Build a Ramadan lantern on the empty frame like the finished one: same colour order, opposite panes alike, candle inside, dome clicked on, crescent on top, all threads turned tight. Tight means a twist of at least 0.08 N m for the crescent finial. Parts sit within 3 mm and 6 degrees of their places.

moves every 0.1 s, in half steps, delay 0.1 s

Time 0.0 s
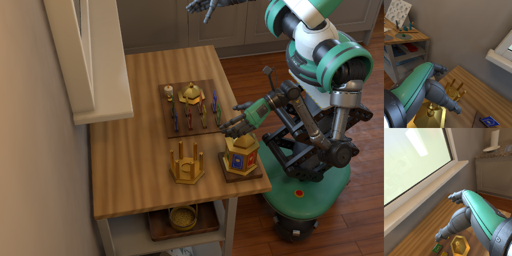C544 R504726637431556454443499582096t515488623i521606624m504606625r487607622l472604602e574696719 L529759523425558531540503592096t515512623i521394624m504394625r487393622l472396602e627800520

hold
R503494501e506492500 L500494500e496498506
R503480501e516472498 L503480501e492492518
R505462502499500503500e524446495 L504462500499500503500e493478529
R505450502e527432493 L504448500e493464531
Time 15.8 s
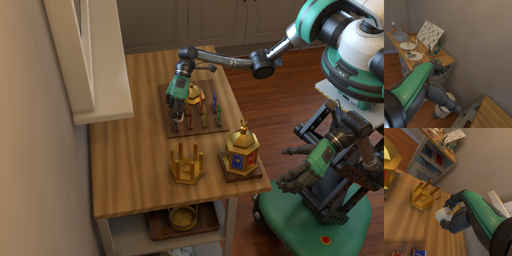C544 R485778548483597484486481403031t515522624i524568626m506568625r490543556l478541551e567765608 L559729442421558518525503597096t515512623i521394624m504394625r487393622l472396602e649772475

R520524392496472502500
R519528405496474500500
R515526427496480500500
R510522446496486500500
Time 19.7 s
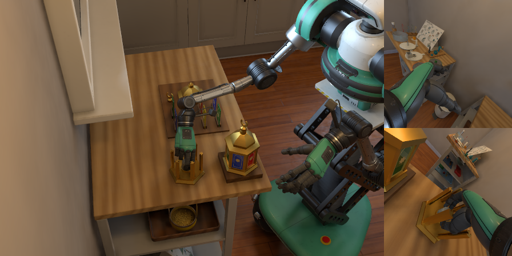C544 R492811519486598482512484402035t515521624i524570626m506571625r490543556l478541551e565764591 L559729442421558518525503597096t515512623i521394624m504394625r487393622l472396602e649772475

Rt500495500i500506500m500504500r500498504l500500502
Ri499504499r500499503l500499503
Rm500502500r500498507l501498506
Rr500500504
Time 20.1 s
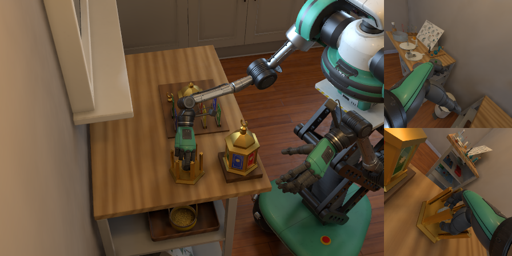C544 R492811519487598483512484402043t515516624i524575626m506574625r490542559l478541553e565763591 L559729442421558518525503597096t515512623i521394624m504394625r487393622l472396602e649772475

Rr500500504l500500503
Rr500500502l500500502
Rt501500500r500500502l500500502
hold
Rr500499501
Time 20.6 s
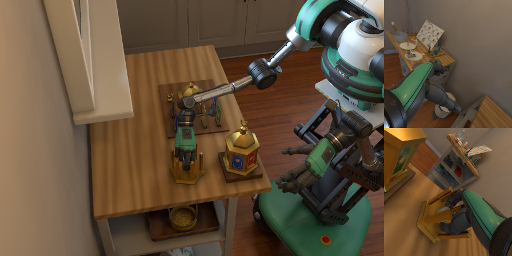C544 R492811519486598482512484402045t515515624i523575625m506575625r490541565l478539559e565763591 L559729442421558518525503597096t515512623i521394624m504394625r487393622l472396602e649772475

R500498500t500501500r500499501
R500488500
R500476500
R500460500t500501500
R500444500498500501500t500502500
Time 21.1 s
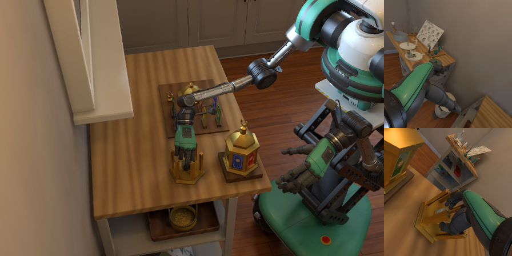C544 R492808519486597482512484402044t515516624i523575625m506575625r490540566l478539559e565763591 L559729442421558518525503597096t515512623i521394624m504394625r487393622l472396602e649772475

R498432505497504499500e500500504
R496426512497510499500
R495430524500520500500t500505500i500495500m500494500
R492442538503530501500t500510500i500490500m500489500
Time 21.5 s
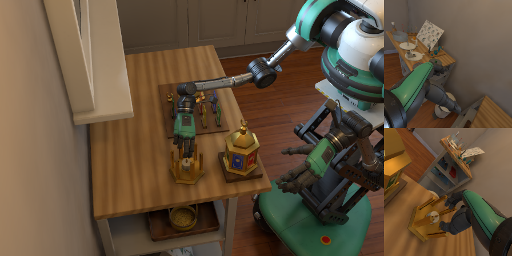C544 R492794521485597481507482402042t515518624i523575625m506575625r490540566l478539559e565764593 L559729442421558518525503597096t515512623i521394624m504394625r487393622l472396602e649772475

R489458552504540500500t500508500i500492500m500493500
R487472564504550500500t500505499i500499500m500499499
R484484571507558501500t499500500i500499500m500498500
R482492577509562501500t499503500i500497500m500497500e536522524
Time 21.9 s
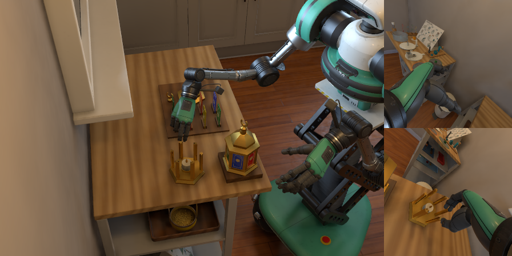C544 R489786533481598489476485404026t516527624i523568625m506567625r490540566l478539559e569767600 L559729442421558519525503597096t515512623i521394624m504394625r487393622l472396602e649772475

R481496579509564501500e534520514
R481498579508564499500t500501500i501500500m500499500e529516507
R481500579508564499500t501505499i500498500m500497499r500500499e521512504
R481504579509562496500t501500500i500501500m500499500r500500501e516508498
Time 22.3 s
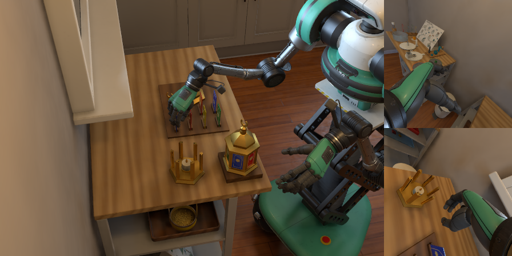C544 R485785552480598505432490428020t515529624i524565625m506564625r490540565l478539559e577772604 L559729442421558519525503597096t515512623i521394624m504394625r487393622l472396602e649772475

R481508579509562496500t501504499i499498499m500498499r500500499
R479508576509562496500t500499501i500499501m500501501r500500501
R480514571507558495500t500501500i500499500m500499500
R484520561505548496500t500505499i500497499m500498499r500500498l501500498
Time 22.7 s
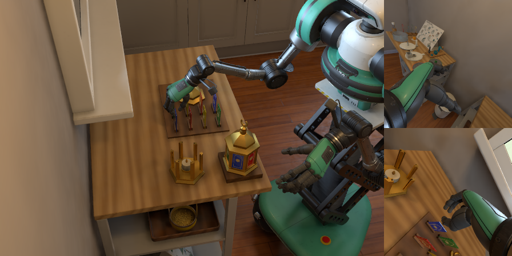C544 R481787569489598516407496463018t515531624i524564626m506563625r490540566l478539559e579773602 L559728442421558518525503597096t515512623i521394624m504394625r487393622l472396602e649772475

R487524547506538498500t500499500i500500499m500501500r500500501l501500500
R492524534506526498500i500501501r500500501
R495518519504516498500
R499516509l500500501
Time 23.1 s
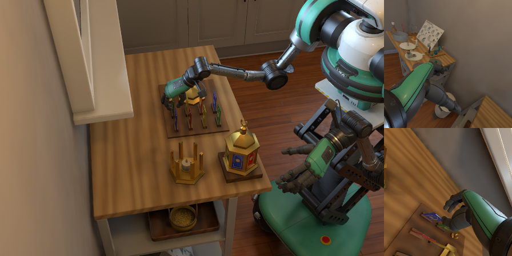C544 R479791577495598520401498483018t515530624i524564626m506564625r490540566l479539559e579773601 L559729442421558518525503597096t515512623i521394624m504394625r487393622l472396602e649772475

R499510503
R500506500500500500500
hold
hold
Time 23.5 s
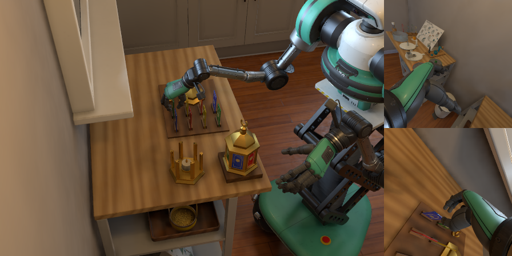C544 R479793577495598520401498484019t515530624i523564626m506564625r490540566l479539560e580773601 L559729442421558518525503597096t515512623i521394624m504394625r487393622l472396602e649772475

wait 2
R502508499499500498500
R504520500497500499500
R506534500
R506540500497498499500t500502500i500496499m500498500
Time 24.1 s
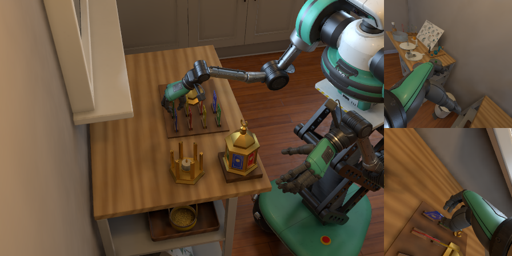C544 R480797577495598519401498484019t515530624i523564626m506564625r490540566l479539560e581774602 L559729442421558518525503597096t515512623i521394624m504394625r487393622l472396602e649772475

R504532500t500504500i500494499m500495500
R503520501i500494500
Rt500504500i500496500m500495500
Rt500503500i500496500m500495500
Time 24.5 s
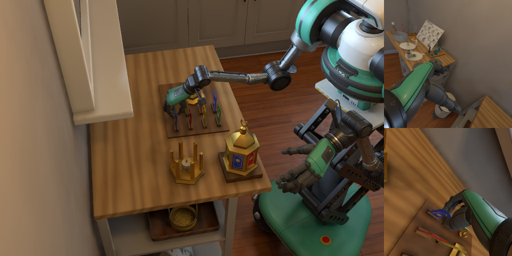C544 R480802577496598518401499483009t515534624i524557625m506559625r490540566l479539560e583774602 L559729442421558518525503597096t515512623i521394624m504394625r487393622l472396602e649772475

Rt500503500i500495500m500495500
Rt499504500i500495500m500495500
Ri500495500m500495500
Rt500504500i500499500
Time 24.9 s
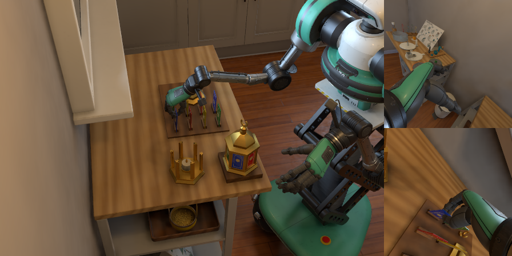C544 R480802577496598518401499483001t515537624i524553626m506553626r490540566l479539560e583774602 L559729442421558518525503597096t515512623i521394624m504394625r487393622l472396602e649772475

R500500500t500503499i499498499m500499499r500500499
Rt501508497i499496498m499497498r500500497l500500498
R500500500t501511496i498494498m499496497
R500494500r500500497l501500497
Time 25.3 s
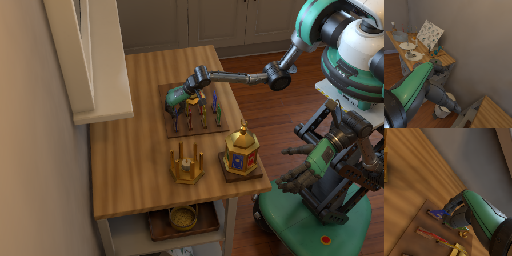C544 R480802577496598518401499483000t515538624i524552626m506552625r490540565l479539559e583774602 L559729442421558518525503597096t515512623i521394624m504394625r487393622l472396602e649772475

R500486500i499493497m500494497r500500497
R500468500m500495498r500500497l501500498
R501454497i499494498r500500497l500500498
R499438487
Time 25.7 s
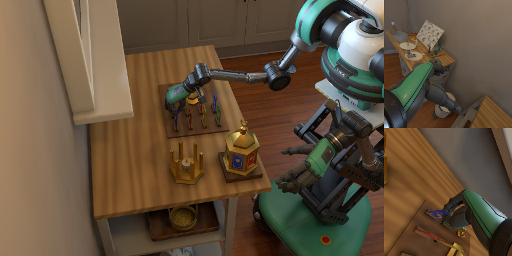C544 R480796577496598518401499483000t515538624i524551625m506552625r490540561l479540555e581774602 L559729442421558518525503597096t515512623i521394624m504394625r487393622l472396602e649772475

R499430472503498501500t501511496r500500497l500500498
R501426450505494502500
R501430430508492503500r500501497l500501498
R504442410510490504500e458476472
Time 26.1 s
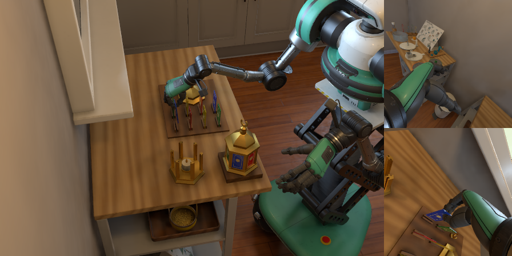C544 R480782567493597521402498480000t515538624i524552626m506552625r490540558l479540553e575771597 L559728442421558518525503597096t515512623i521394624m504394625r487393622l472396602e649772475

R504454394512490504500e457472468
R504464384513488505500m499494497r499501499l500501499e454466467
R504470377511488506500e455460460
R504476377512488508500e455456458
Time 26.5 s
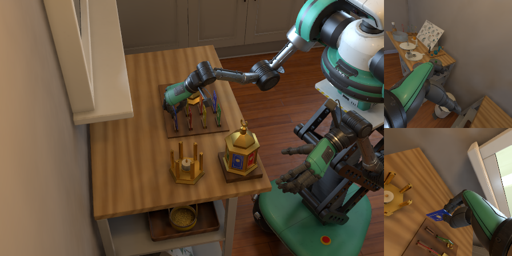C544 R481773544488595529404496472000t515538624i524552626m506552625r490542556l478541552e566764590 L559728442421558518525503597096t515512623i521394624m504394625r487393622l472396602e649772475

R504480379512488508500r500502499l500501499e459452452
R505488387511488506500e458448457
R504494399509488505500e462444461
R502502421506490504500e472454468
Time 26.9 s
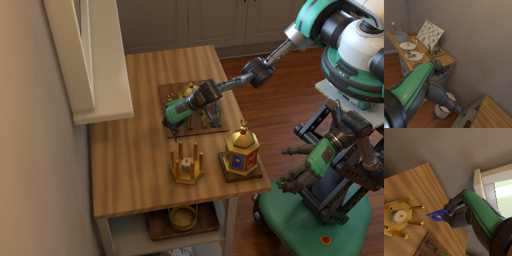C544 R482770522481591536407495464000t515538624i524552626m506552625r490543556l478542551e559756582 L559729442421558518525503597096t515512623i521394624m504394625r487393622l472396602e649772475

R502504441504494505500e488470470
R502508462502496504500
R500506478
R500504494
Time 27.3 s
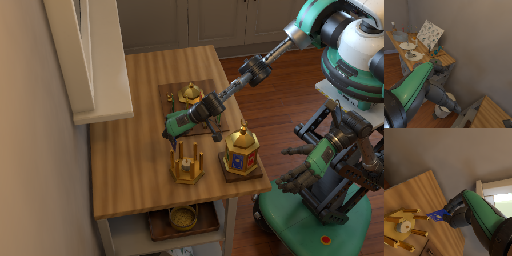C544 R482772511477590538408494460000t515538624i524552626m506552625r490543556l478542551e555749576 L559729442421558518525503597096t515512623i521394624m504394625r487393622l472396602e649772475

hold
hold
hold
hold
R501502497498498501500
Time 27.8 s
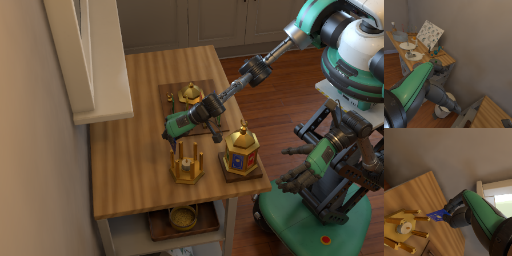C544 R482772511477590538409494460000t515538624i524552626m506552625r490543556l478542551e556749575 L559729442421558518525503597096t515512623i521394624m504394625r487393622l472396602e649772475

R503506497496498502500
R503512497494498502500
R502516495494498502500
R503518492
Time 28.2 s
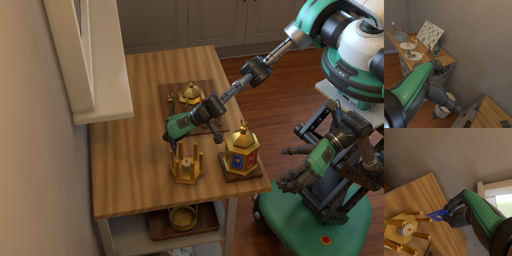C544 R482774510476591535409491459000t515538624i524552626m506552625r490543556l478542551e556750576 L559729442421558518525503597096t515512623i521394624m504394625r487393622l472396602e649772475

R505518491
R505514491t502510497i498493497
R508508492
R507504495
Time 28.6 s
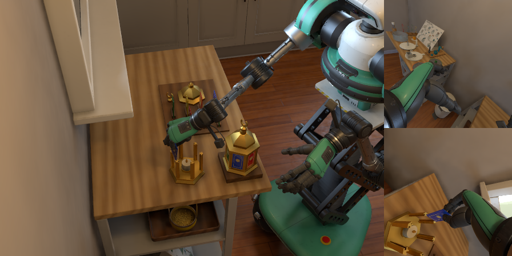C544 R483777508475591534409491459000t515538624i524551625m506552625r490543556l478542551e558751575 L559729442421558518525503597096t515512623i521394624m504394625r487393622l472396602e649772475

R506506500498500501500
R502508504493500499500
R496510510487500495500
R490512517481500491500e494508533
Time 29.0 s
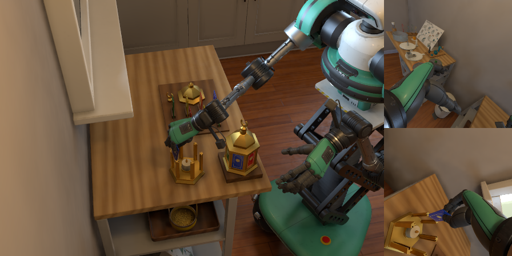C544 R484779508476592531409490459000t515538624i523551625m506552625r490543556l478542551e558752576 L559729442421558518525503597096t515512623i521394624m504394625r487393622l472396602e649772475

R489512522478500489500e494508539
R491512521481500491500
R493514516484500493500
R495510509
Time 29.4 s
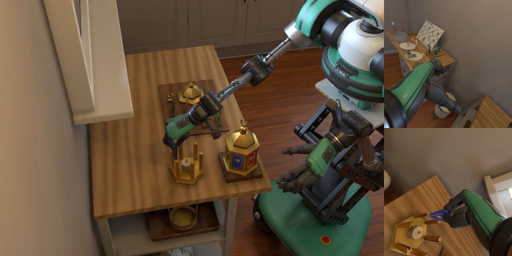C544 R482781512482597517409490460000t515538624i523551625m506552625r490543556l478542551e558755584 L559728442421558518525503597096t515512623i521394624m504394625r487393622l472396602e649772475

R497502503497500499500
hold
R502498499
hold
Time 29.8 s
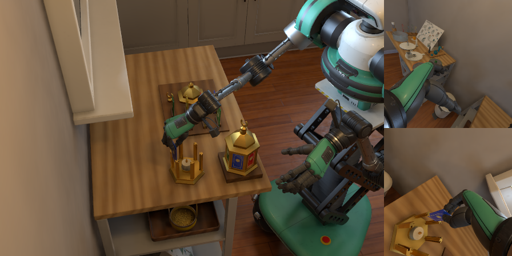C544 R482781512483597516409490461000t515538624i523551625m506552625r490543556l478542551e558755584 L559729442421558518525503597096t515512623i521394624m504394625r487393622l472396602e649772475

hold
hold
R502500499
hold
hold
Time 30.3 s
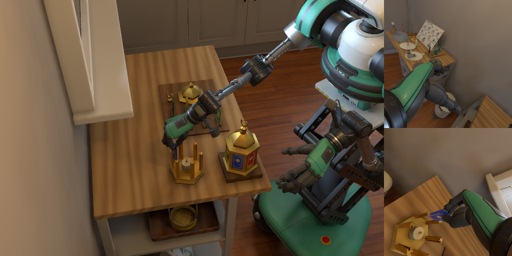C544 R482782512483597516409490461000t515538624i523551625m506552625r490543556l478542551e558755584 L559729442421558518525503597096t515512623i521394624m504394625r487393622l472396602e649772475

hold
R499506503497500499500
R497514503495500498500
R498530505495500498500
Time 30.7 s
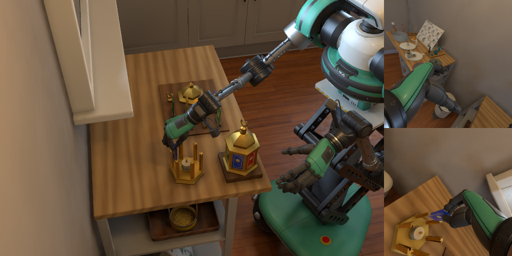C544 R482783512483598514409490461000t515538624i523551625m506552625r490543556l478542551e558756585 L559729442421558518525503597096t515512623i521394624m504394625r487393622l472396602e649772475

R498544505495500498500
R498554505495500498500
R499556503
R501548502
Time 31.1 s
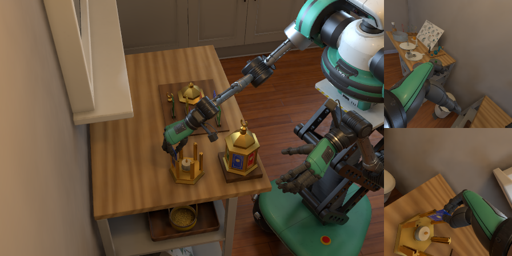C544 R481792513485598511408490461000t515538624i523551625m506552625r490543556l478542551e560758586 L559729442421558518525503597096t515512623i521394624m504394625r487393622l472396602e649772475

R503538501
R503524501
R500516500
hold
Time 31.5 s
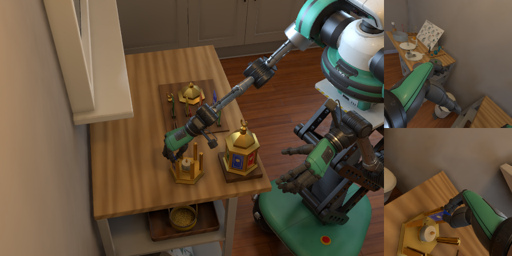C544 R481799513485598511408490461000t515538624i523551625m506552625r490543556l478542551e561759586 L559729442421558518525503597096t515512623i521394624m504394625r487393622l472396602e649772475

R501506502
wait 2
Rt501505498i499497499m500498499
Rt500501500i500501500m500500501
Rt500499500m500501500
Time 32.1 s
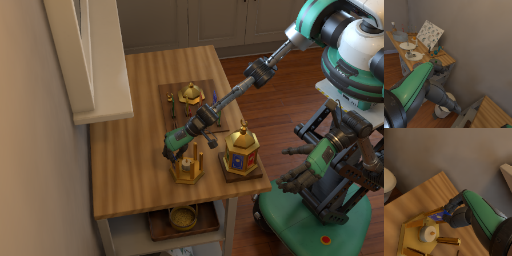C544 R481799513485598511408490461000t515538624i523552625m506552625r490543556l478542551e562759586 L559728442421558518525503597096t515512623i521394624m504394625r487393622l472396602e649772475

Rt500498500i500502500m500502500
Rt500498500i500502500m500502499
Rt500497500i500503500m500503500
Rt500494500i500509500m500508500r500498504l501498502
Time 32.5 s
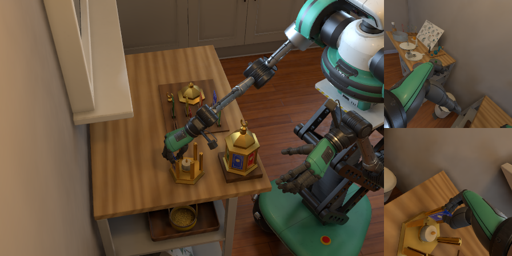C544 R481800513485598511408490461004t515535624i524554625m506554625r490543556l478542551e562759586 L559729442421558518525503597096t515512623i521394624m504394625r487393622l472396602e649772475

Rt500496500m500508500l500499502
Rr500498507l500499504
Rr500500504l500499503
R500498500r500500504l501497504
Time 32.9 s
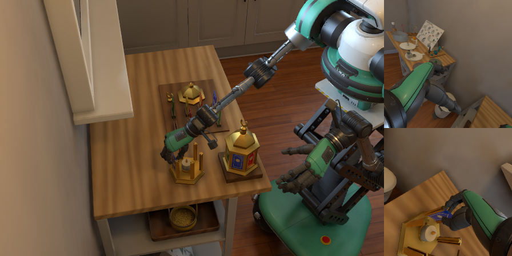C544 R481800513485598511408490461016t515531624i523562625m506562625r490541560l478541553e562759586 L559728442421558518525503597096t515512623i521394624m504394625r487393622l472396602e649772475

R500494500r500500502l501498503
R502488499r500500502l501500504
R500482500r500500502
R501474502
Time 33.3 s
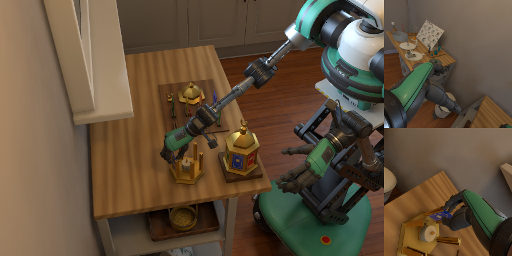C544 R481799513485598511408490461017t515531624i523563625m506563625r490541564l479539558e562759586 L559729442421558518525503597096t515512623i521394624m504394625r487393622l472396602e649772475

R503464507r500499501
R509460518500502500500t500499500i500501500m501501500
R517460536502504499500
R524464559501504497500m500501500
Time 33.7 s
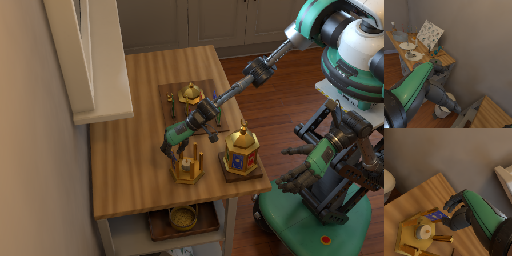C544 R483791515485598511408490462018t515530624i524563625m506563625r490540566l479539560e561760590 L559729442421558519525503597096t515512623i521394624m504394625r487393622l472396602e649772475

R533470579501506497500
R542480597503508497500e517518588
R548486612503510497500
R552490621503510497500
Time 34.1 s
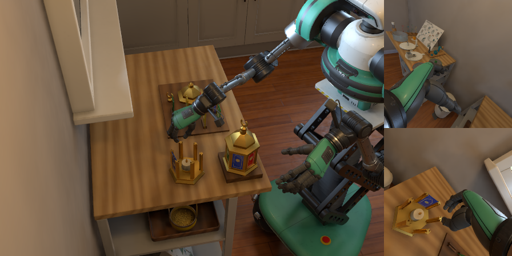C544 R489786530486598512407491465019t515530624i524564625m506564625r490540566l479539560e564763602 L559729442421558519525503597096t515512623i521394624m504394625r487393622l472396602e649772475

R553492623502510495500
R553496623502510495500
R551500624502510495500
R551502624503510497500
